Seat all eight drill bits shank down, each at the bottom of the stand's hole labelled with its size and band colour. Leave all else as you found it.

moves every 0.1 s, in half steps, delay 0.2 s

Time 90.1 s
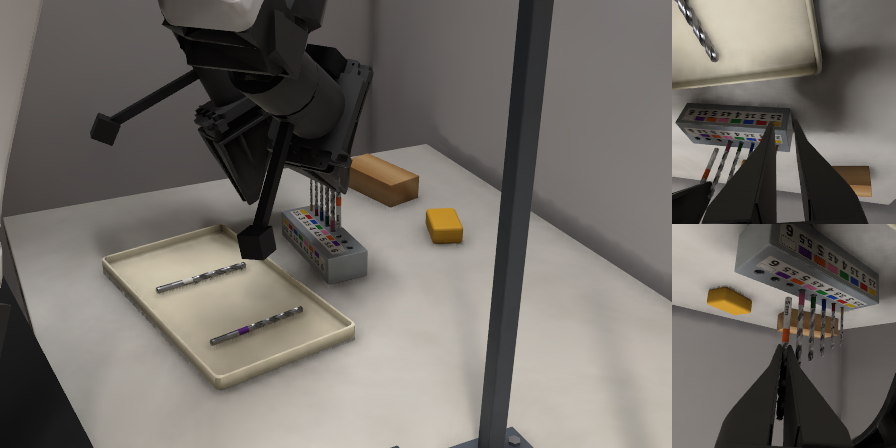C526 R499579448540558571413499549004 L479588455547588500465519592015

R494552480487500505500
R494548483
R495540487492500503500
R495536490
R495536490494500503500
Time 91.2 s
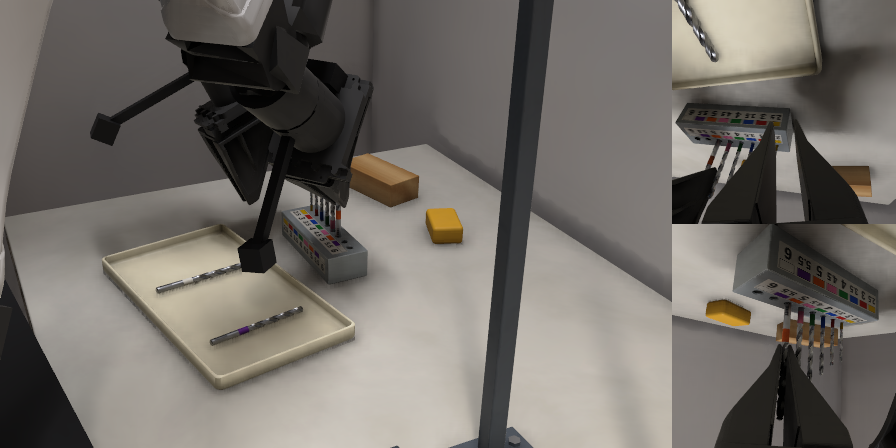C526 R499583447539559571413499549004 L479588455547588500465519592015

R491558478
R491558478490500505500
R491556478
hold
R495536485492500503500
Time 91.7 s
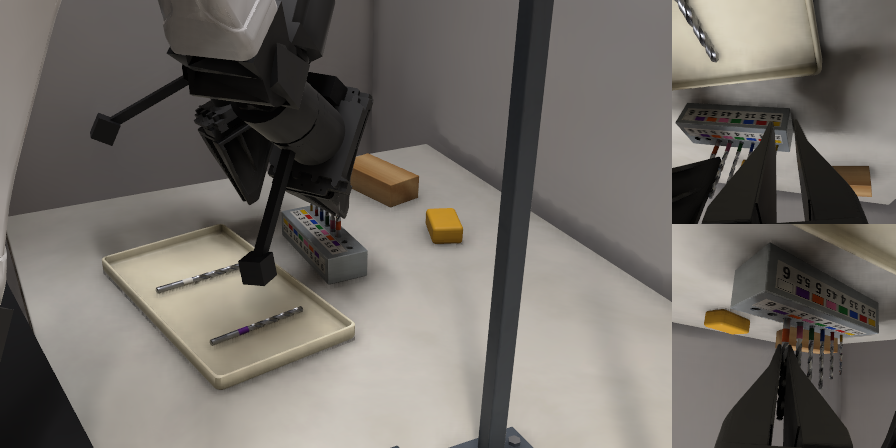C526 R499587447539559571413499549004 L479588455547588500465519592015

R497524492496500502500
R498522493
hold
R498522493
hold
R498522493496500502510
R498522493496500502506
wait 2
R496520493 L506486500504500496500
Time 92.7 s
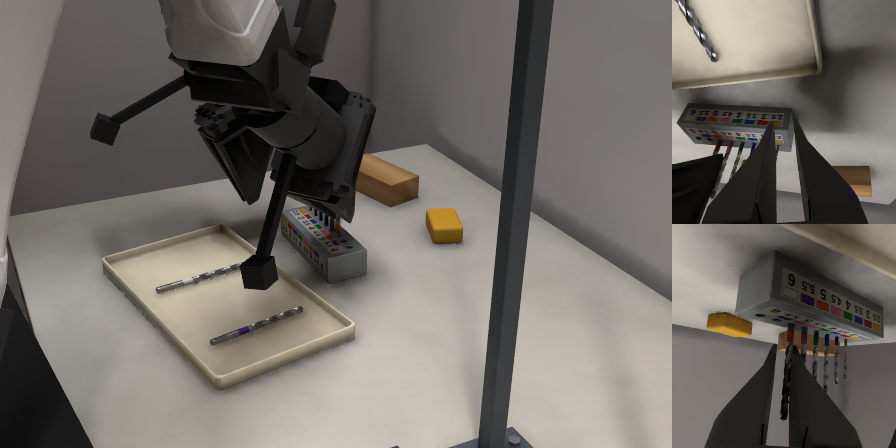C526 R499586447540559571413500550010 L479588455547588500465519592015

R490502488499500501500 L498498496501494501500
R485484481500500500500 L491508489499486510500
R480484462495496506500 L479512475495474517500
R481484447488490510500 L467512459492462526500
R496476439479484519500 L461512439495452528500
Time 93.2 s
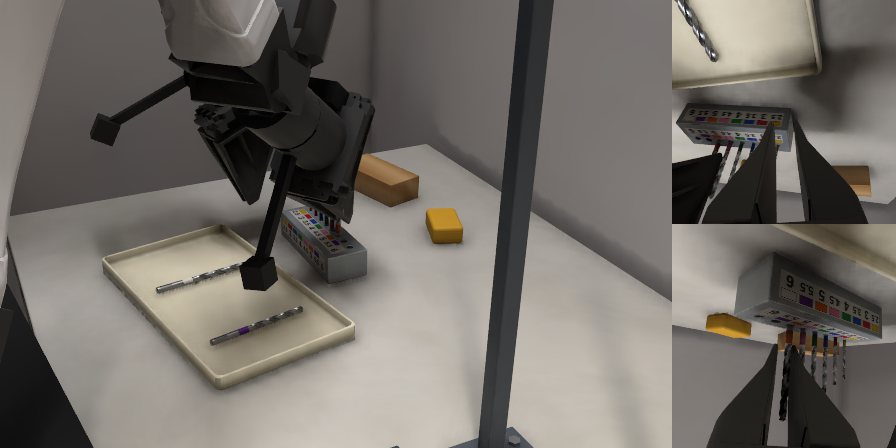C526 R498587445539560570413499549010 L478589454546589501461519590015

R512472432473478529507 L458512422501446531500
R533468418469472536500 L463514402509448528500
R541462418470468543500 L474516391519456521500
R530470430476464543500 L492518383529468510500
R509488443480462542500 L507520384533482500500
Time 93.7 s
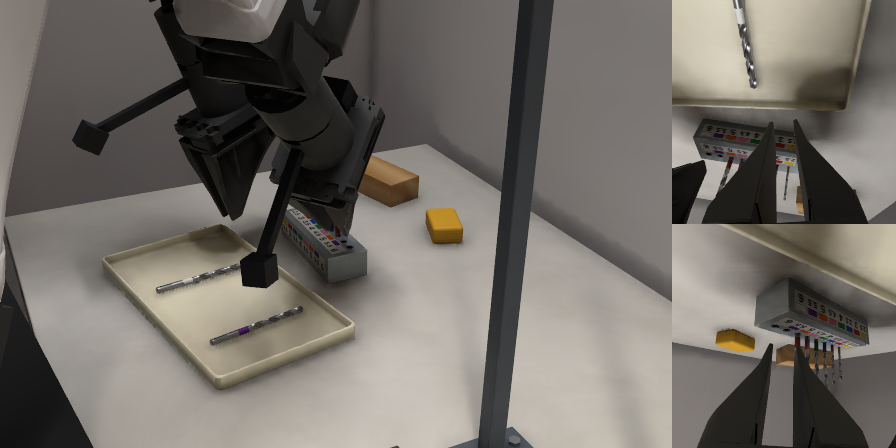C526 R502585436527571565410494544017 L474589440534594507443515581015

R497500465486470533500 L522522389532494492500
R495514479489480523500 L529524399531502485500
R491524486 L532522413525504482500
L533522427519504482500
L527518448512504487500
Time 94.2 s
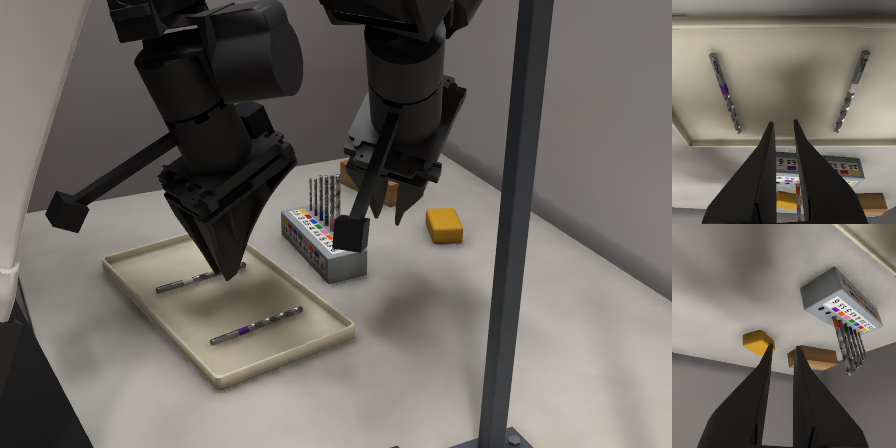C526 R509580429506578562407482533017 L477592413537590521442505581015

R496510499 L522516468
L516512485505500494500
hold
L511508500
hold
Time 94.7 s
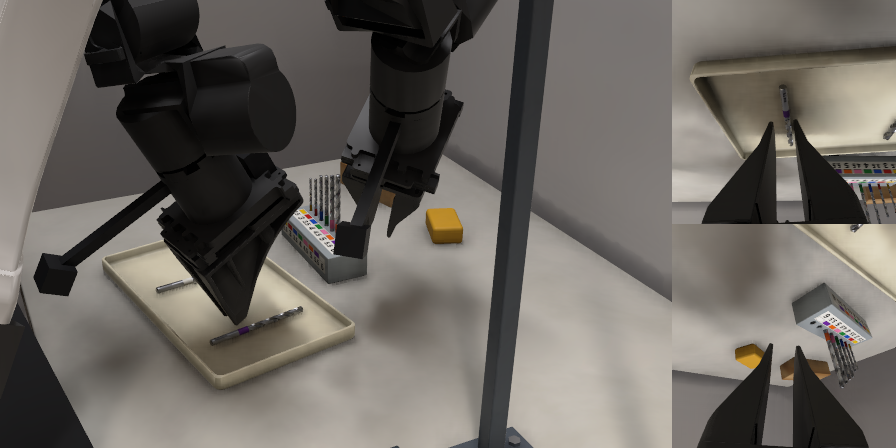C526 R508581428504580561407480532017 L479593406542588524445503584015

L508510500
L504520504504496498500
L500530508
L499542510504496501500
L498548511506496503500
L493550513
L491544513507496504500
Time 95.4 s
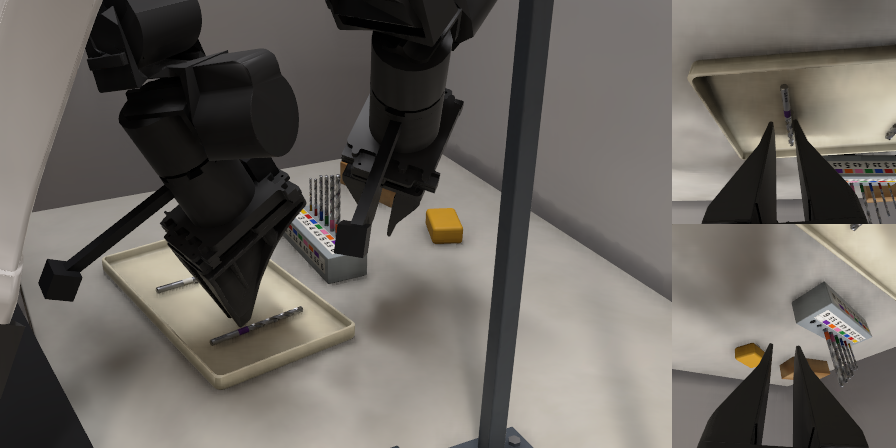C526 R508581428504580561407480532017 L479595406542587524445503583015

L492534512
hold
L493524510504496501485
hold
hold
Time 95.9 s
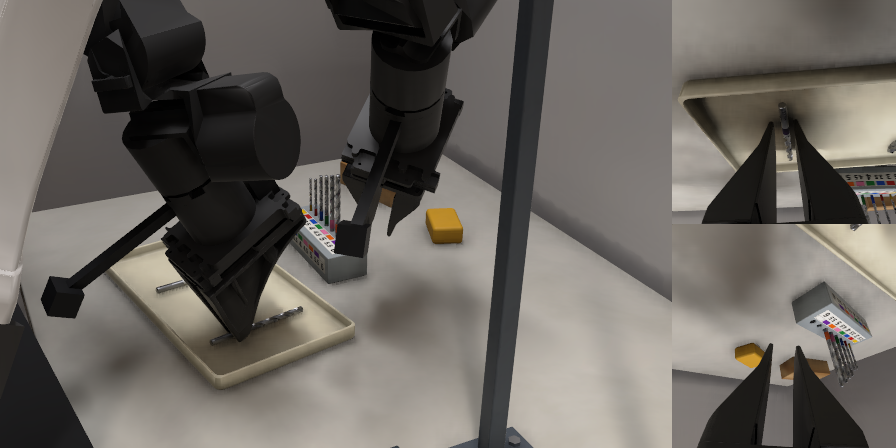C526 R508581428504580561407480532017 L479598406541588525445502583015

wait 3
L497484506503500500500
R497508500 L503448503503502497500
R489508498496498510500 L517434508504502484500
R476506491495498520500 L534424513508502471500
R454500485491494533500 L553416522511502453500
R433492481487492546500 L561422532516502441500
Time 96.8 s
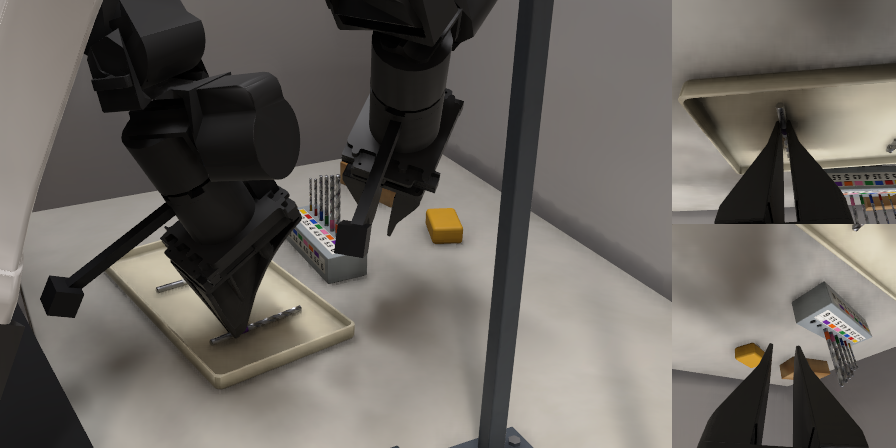C526 R508581428503580560407480531017 L479596407541587526444501583004

R419482476485490554500 L557432539519502438500
R411476472481490562500 L554432539522502436500
R407472468478490564500 L554424534520504434500
R408472469475490562500 L553412528519504433500
R421478473476490555500 L550400522517506429500
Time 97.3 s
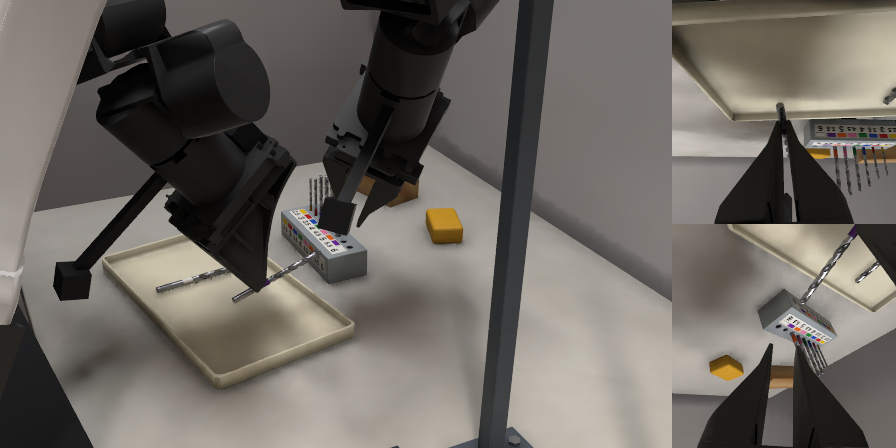C526 R499577426483581556411463528017 L483588414561572533447507584004

R436484478480490545500 L546394521516506430500
R458492486485492530500 L535400521516506436500
R476500494491494519500 L525410520514504444500
R487504499 L515432516511504459500
L506450511506502473500
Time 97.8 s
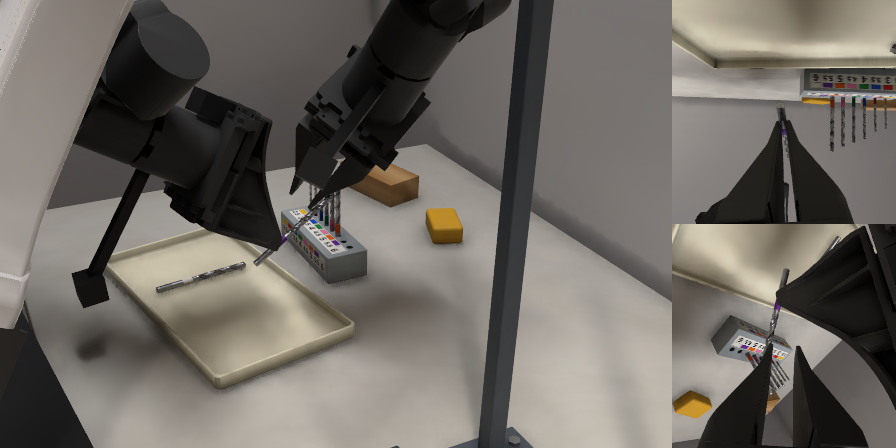C526 R490573424462579548421445528017 L487580420581546536453512588004

L503462506
L504468501501500487500
hold
hold
R493516510502500504500
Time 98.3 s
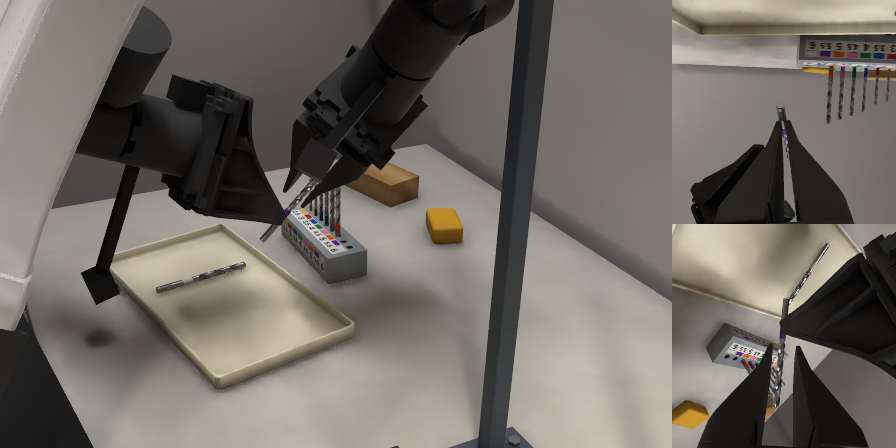C526 R489573424460579546422444528017 L487576422586536537456513589004

R492526520504504504500
R492534529504506504500 L501476501
R488540533506506505500
R484540526
R481536515499502507500
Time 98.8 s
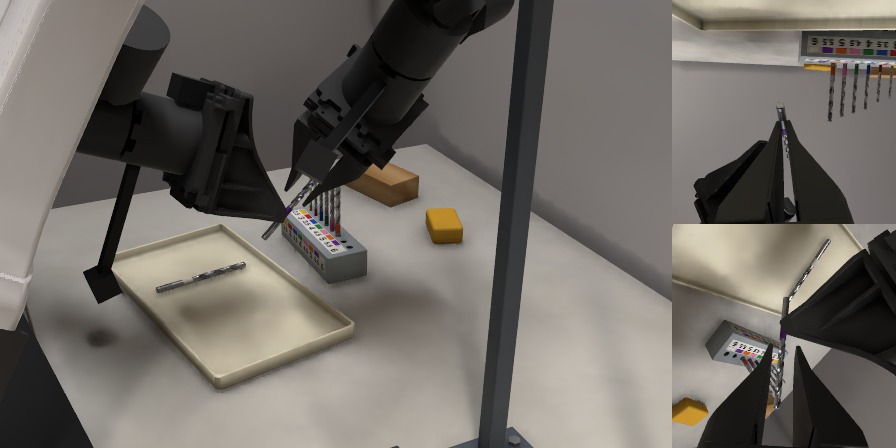C526 R489574426462578549422444528017 L487576422586536536457514589004

hold
hold
hold
R487520499497500506483
hold
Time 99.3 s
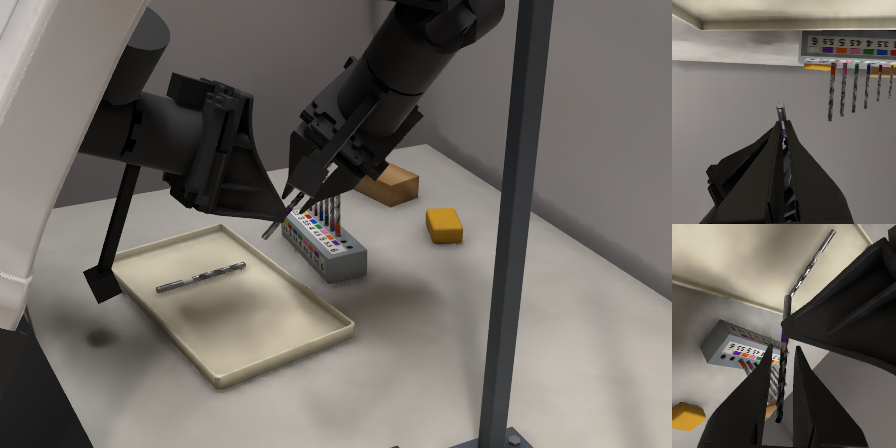C526 R488576428462578550423444528017 L487576422586536536457514589004

R489520498
hold
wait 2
L501476501501498493510
hold
hold
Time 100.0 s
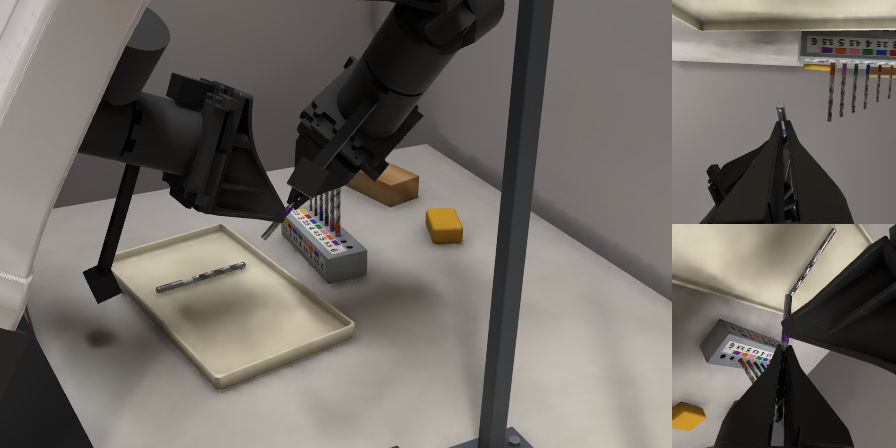C526 R488576428462578550423444528004 L487576422586536536457514589004

hold
L494478500500498494500
L482480502500496497500
R497512500499502499500 L473482500497500503500
R513498507502506486500 L469490493495506509500
R527492515503512470500 L463506501491510519500
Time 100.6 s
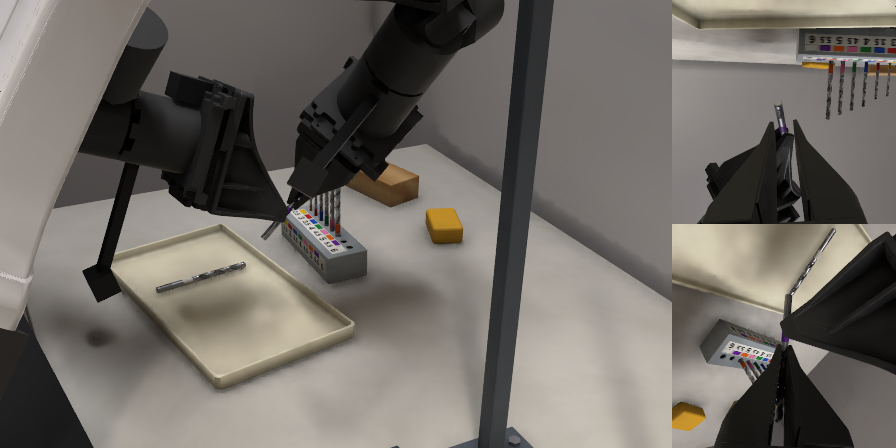C526 R488576428462578550422444528004 L486575422586536537456513589014

R540486521506516456500 L455528519487512534500
R548476528508520445500 L448544541483512547500
R554468536515522437500 L441550560482508554500
R557470539518526434500 L442546571481508556500
R559476536519528436500 L444538566481510556500
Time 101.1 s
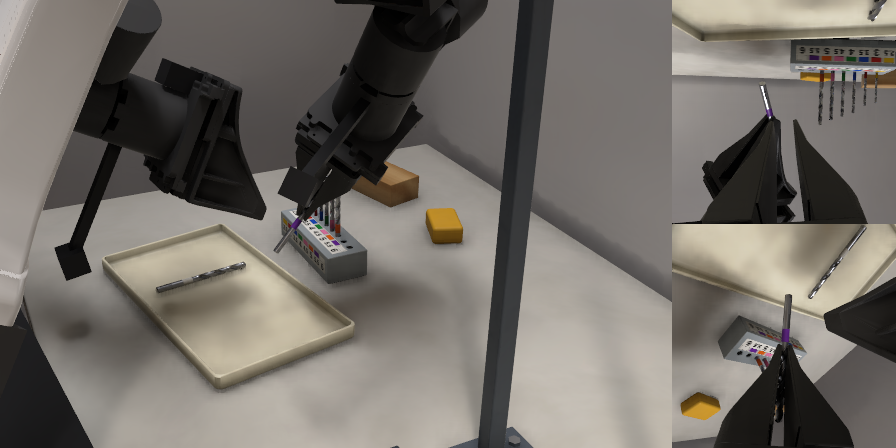C526 R492577429479583551415458533004 L482577426581549531458513590014

R562478536522530438500 L445532556481514556500
R565476539526532440500 L448528547478516556500
R565468544533532441500 L450524541478518556500
R560458550539530441500 L450526539476520555500
R552448559545526443500 L446530537477522557500
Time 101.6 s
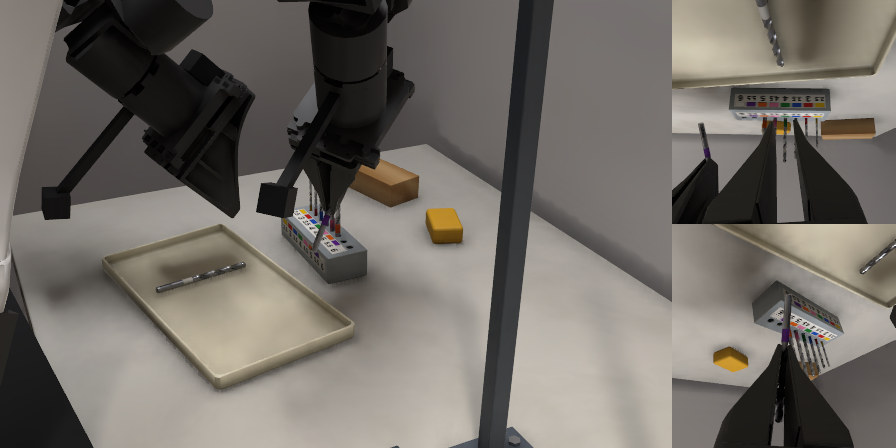C526 R498578432512581558411483543004 L474583440563574524456509589014

R542440569550522446500 L443534540475524556500
R529448571549516453500 L446536540474526555500
R512470566541508462500 L452534543476524549500
R502488554532502472500 L462526538480520539500
R493504540522500479500 L478518529485512525500
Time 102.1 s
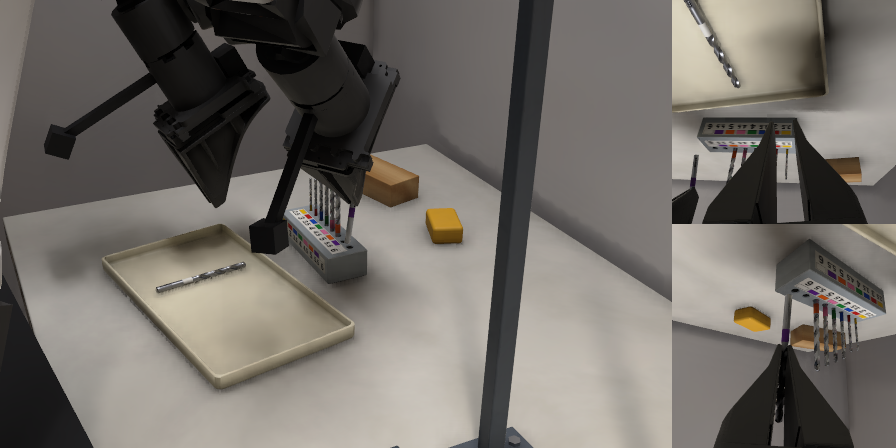C526 R502576441538561570413498549004 L469587451541591508461510592014

R491524522511498488500 L489512517491508516500
R490540502500500494500
R491544492 L497508500
R494536489496500499500 L499506499
R496528493496500499500
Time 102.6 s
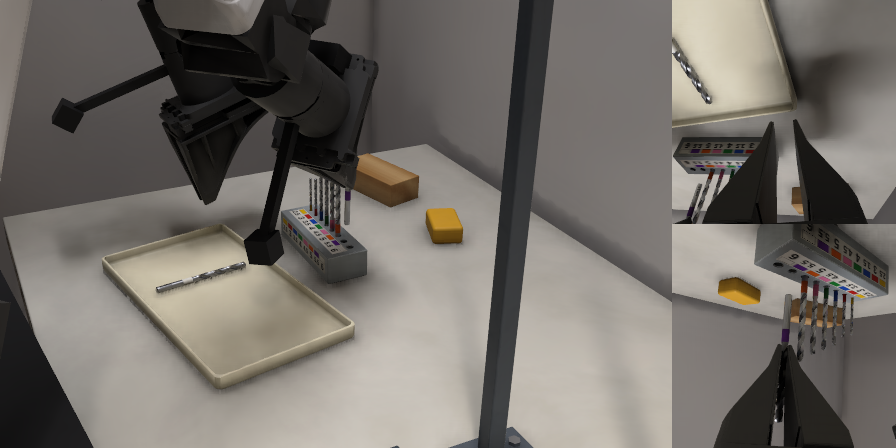C526 R500578444541554574413500549004 L467589455535594503463511592014

hold
R497518497
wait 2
R497504503507496496500
R497492509514492494500
R494498503
R494504497507494496500
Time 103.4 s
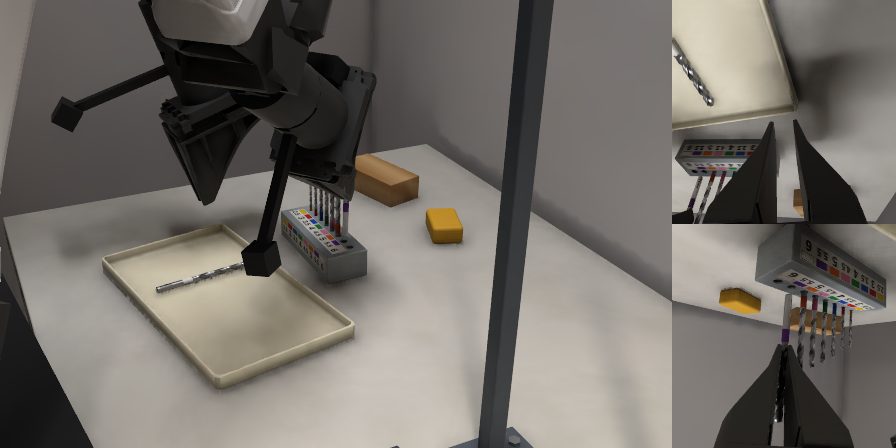C526 R500579444541553574412500548004 L467589455535594503463511592014

R494504497
R497502500503496497500
hold
hold
R500494506503498497500
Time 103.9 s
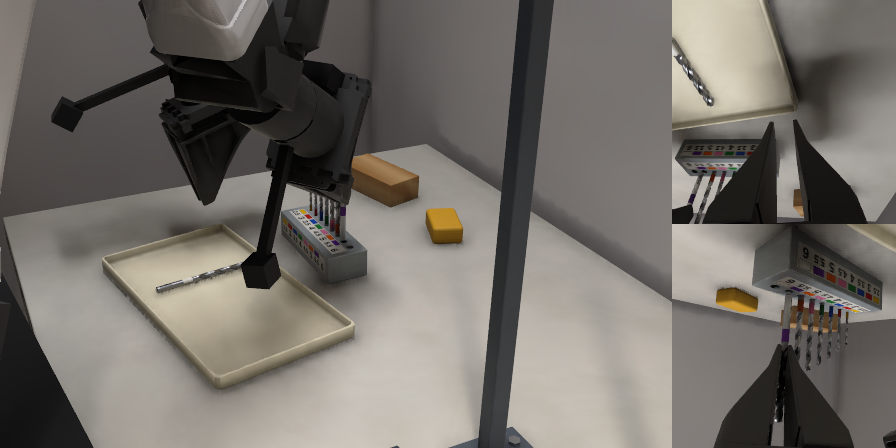C526 R500579443540551576412500547004 L467589455535594503463511592014

R503490508504498496500
hold
R503492508
R503502506501498499500
R501514501500498500500
R498528493494498503500
R494542486490498505500
R494544486
R495538490493498502500
R496534493
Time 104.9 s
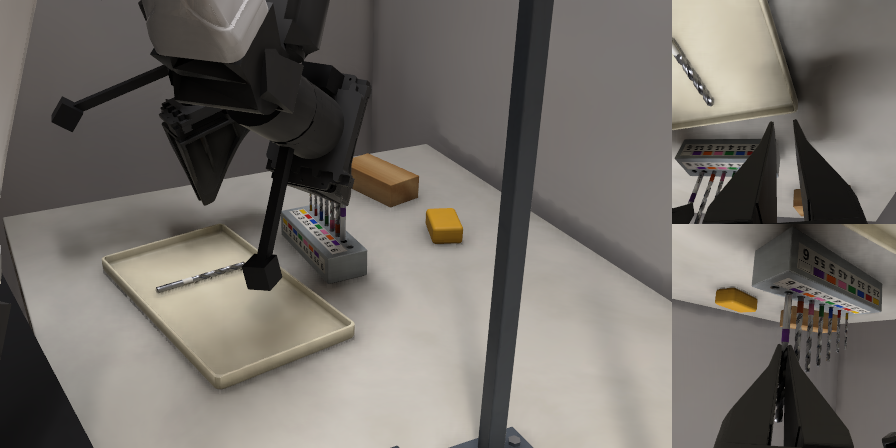C526 R500581443540552576412500547004 L467589455535594503463511592014

R497534494
hold
R497536492
R497542486493500502500
R495546482490502502500
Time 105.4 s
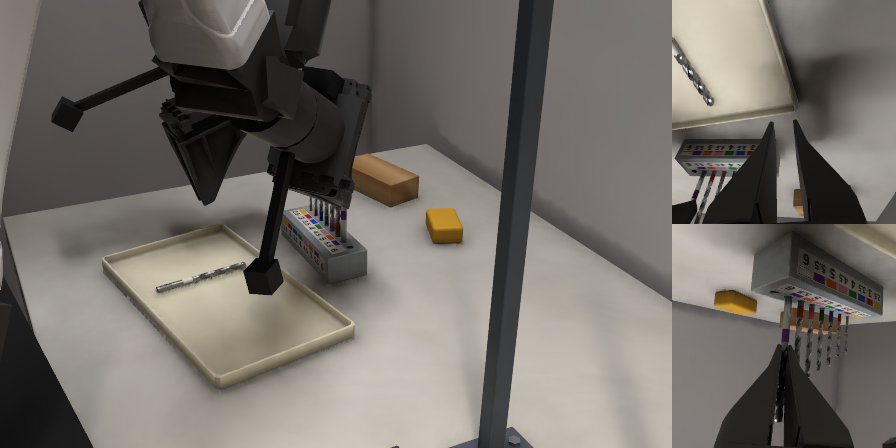C526 R500581443540551576411500547004 L467589455535594503463511592014

R495550479
R495550479
R495552479
R495554479
R496552477
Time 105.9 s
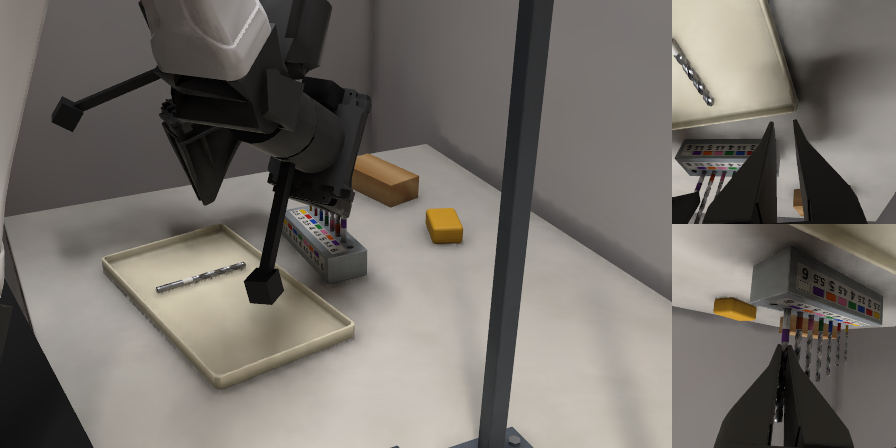C526 R500584443540551576412500547004 L467589455535594503463511592014

R496548477
R498532485494502500500
R501518490496502499500
R501516493
R501516493496502499500
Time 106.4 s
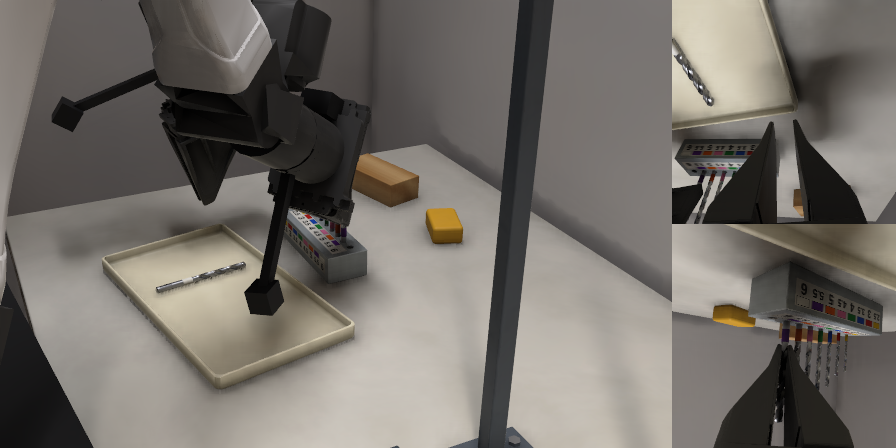C526 R500586443540550576412500547004 L467589455535594503463511592014

hold
hold
R503516491496502499510
R503516491496502499506
hold
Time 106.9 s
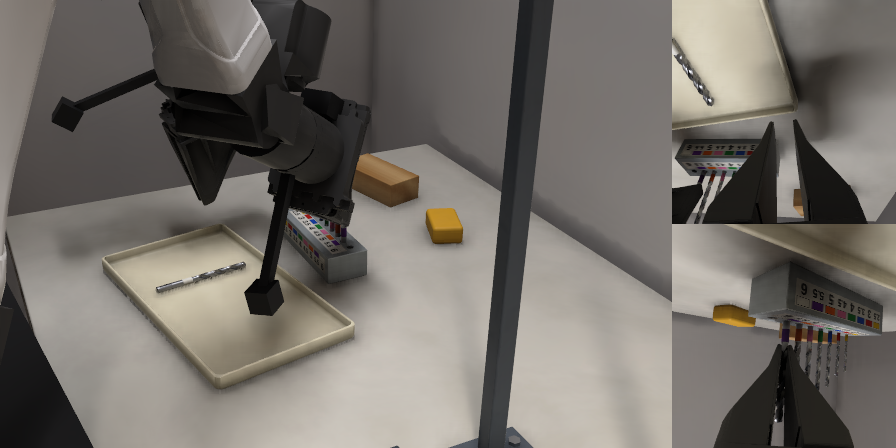C526 R500585443541550576412501547013 L467589455535594503463511592014

R500518494497500500500
R497504492500500500500 L503500500500500500500
R490482488504500498500 L506492500501498496500
R481474479506498503500 L507488493503490491500
R475476471503496508500 L504488479501478487500
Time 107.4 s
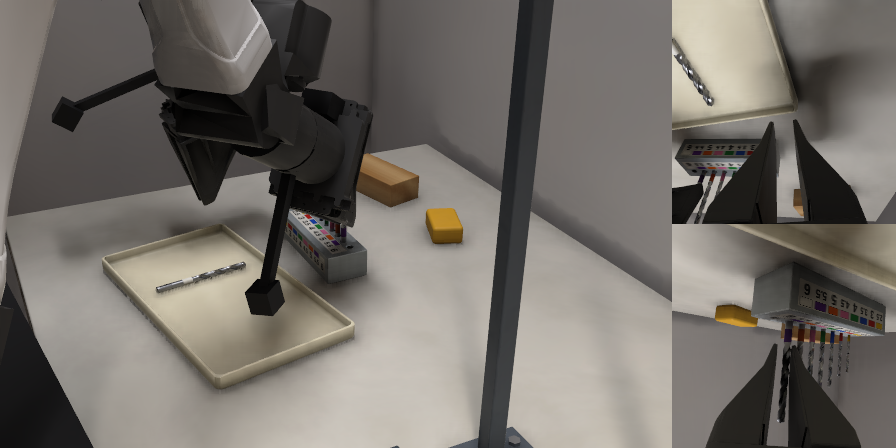C526 R500586443541550576412501547010 L467589455535594503463511592014

R474470481505492518500 L496492458502466486500
R474470498507486531500 L488496428505458486500
R474480498500480541507 L487506408510460490500
R480492487489476550500 L488522401515468495500
R486490476480472547500 L493530411518478501500
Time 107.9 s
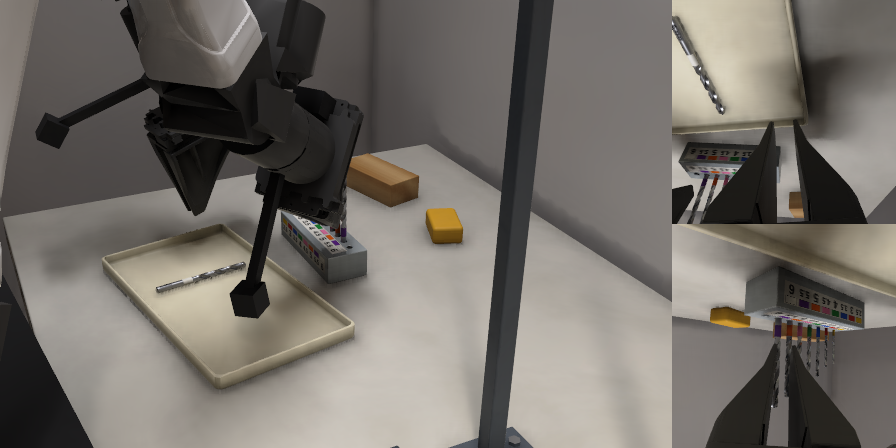C526 R496585439531555578410490542017 L464590443536593509452510587014

R489484468473468541500 L498534429520486502500
R489480457470466532500 L503534450517492505500
R490476452470466524500 L506524467513496504500
R496470458 L508512480
R503464476486482509500 L507506493507498501500
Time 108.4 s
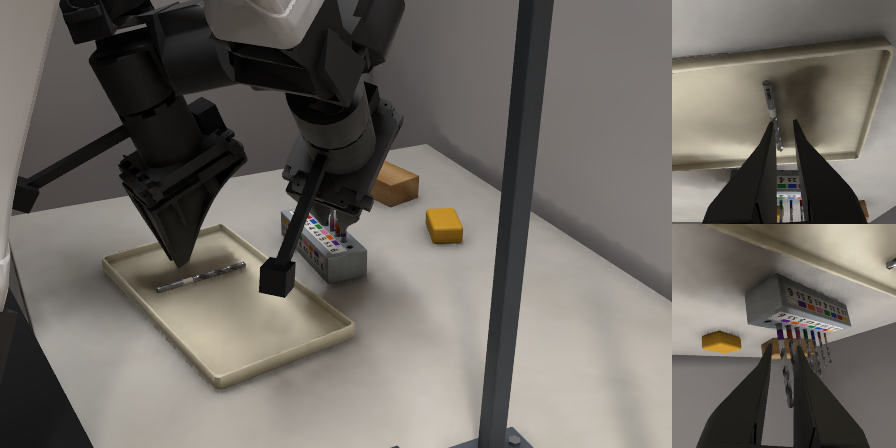C526 R498583435508569572408478532017 L463594429535592517450503586014

R507464490494490503500
L500506503
R503470503
R503472503504496498500
hold
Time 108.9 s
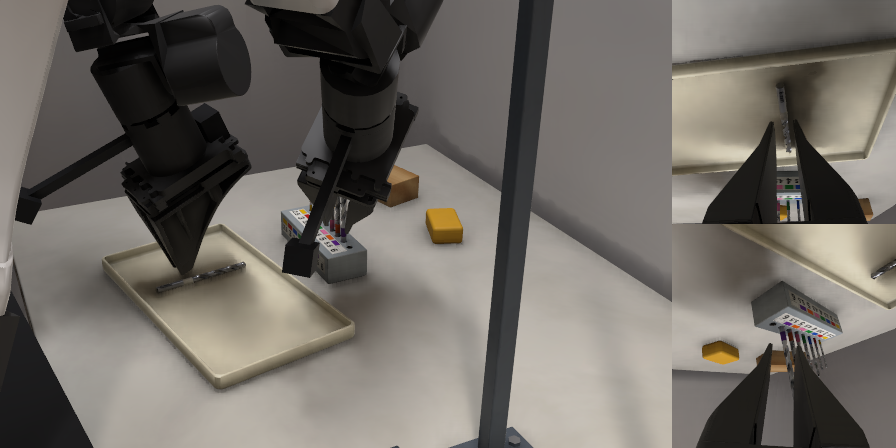C526 R499582432503573568407476529017 L464594429535592518449502586014

hold
L500516497501502501500
L500526494499506501500
L498534493497508503500
L500538492497510503500
L494538495
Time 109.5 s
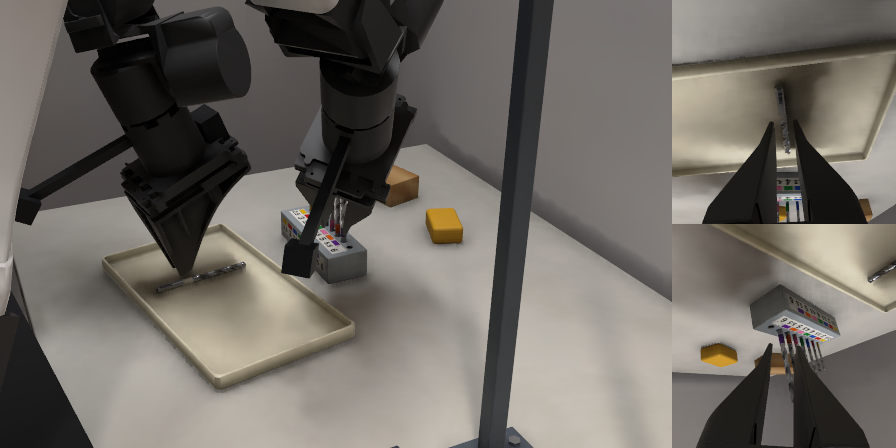C526 R498582432502573568407476529017 L464595429535592518450502586014

L490534496499508504500
hold
L489520498499504504500
hold
L490518499499502504486
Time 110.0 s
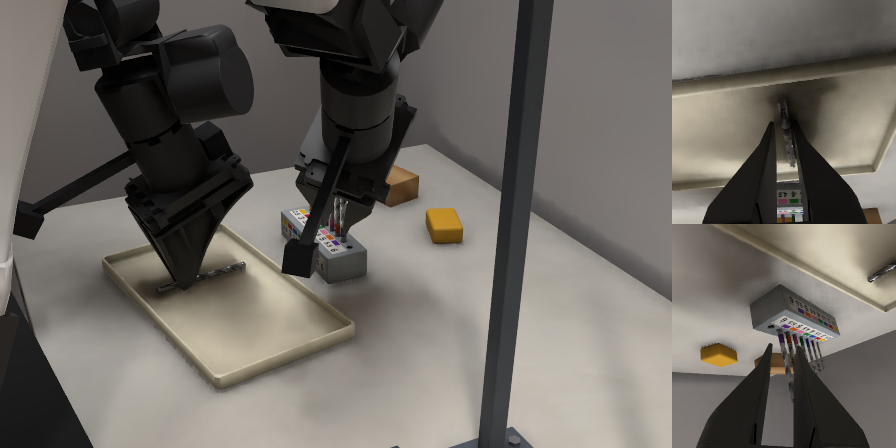C526 R498582432502573568407476529017 L464598428535592517452502588014

hold
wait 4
L493486496500504503500
R504474507 L498458496501504499500
R502488504501500501500 L515444498504504484500
R496504502497500509500 L537436502505504469500
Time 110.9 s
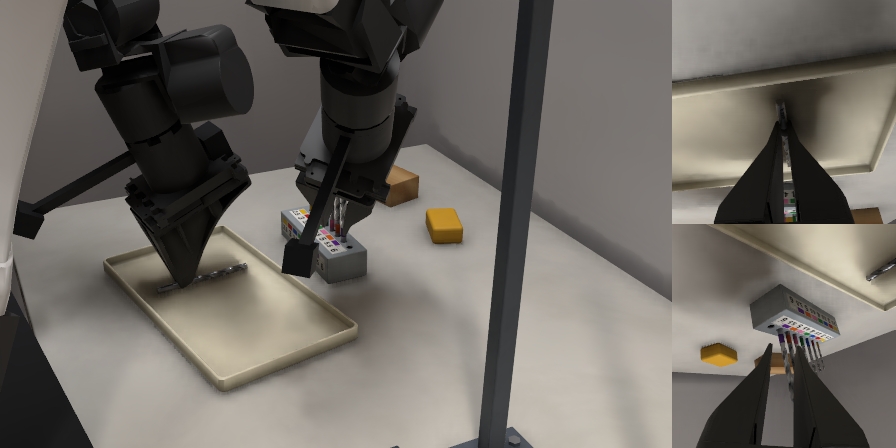C526 R498582432502573568407476529017 L464598428535592517452502588005

R482504499496498519500 L555436502508506450500
R466500498497494530500 L562446506509508440500
R449494496496492543500 L560454506512510437500
R436490492493488551500 L564450502513512433500
R430486490491488557500 L571434500513512427500
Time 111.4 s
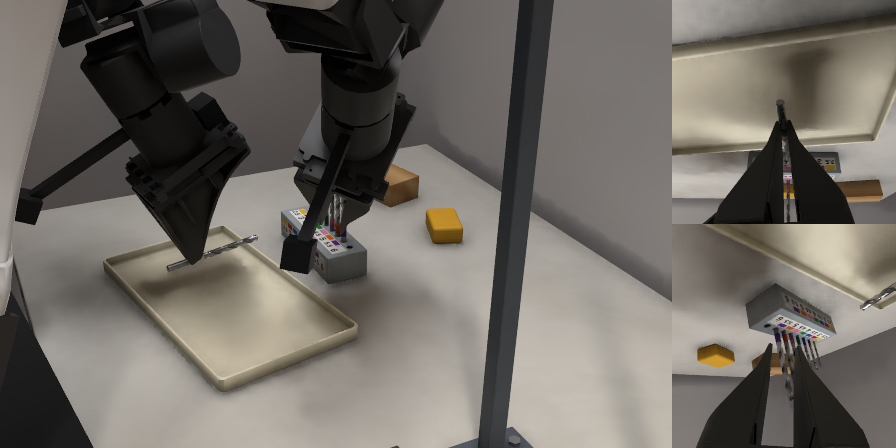C526 R496581432498573568408472527017 L468591429550585518455507589005

R429480488489486561500 L576420497513514425500
R430476487488486560500 L576408500513512422500
R434476485485486557500 L575402502514512423500
R447482486486486547500 L564412505515510429500
R461490489487486537500 L548428507516510439500
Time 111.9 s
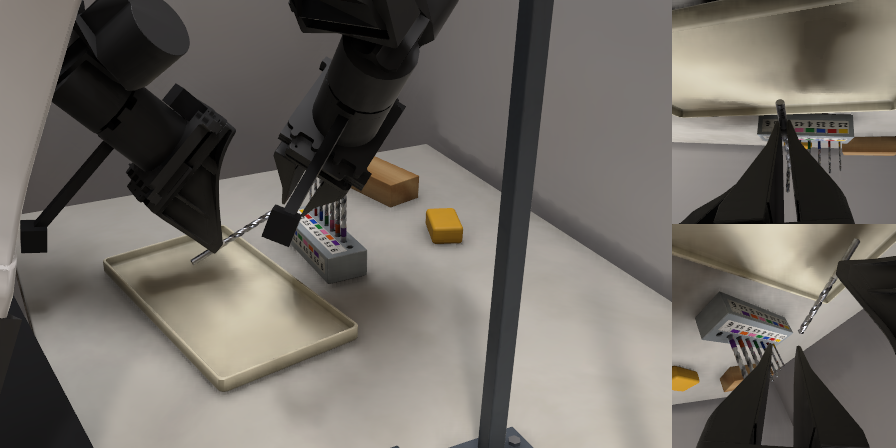C526 R486576433471570565418447521017 L475586430577561519466513593005

R477498492491490524500 L533448506514506456500
R490504496 L516472507509504473500
L507488504508502486500
R500506497497498506500
hold
